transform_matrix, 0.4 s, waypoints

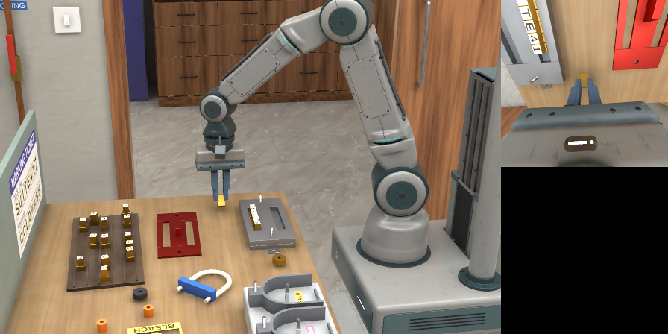R 432 -173 40, -1 -2 -100, 100 1 -1, 12. Base. Camera 578 1313 737, -13 -91 -39, -99 14 0
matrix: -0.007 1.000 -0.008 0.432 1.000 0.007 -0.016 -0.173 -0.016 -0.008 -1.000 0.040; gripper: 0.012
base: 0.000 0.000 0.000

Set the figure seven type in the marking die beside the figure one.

matrix: -0.008 1.000 -0.006 0.438 0.917 0.005 -0.398 -0.169 -0.398 -0.009 -0.917 0.041; gripper: 0.000
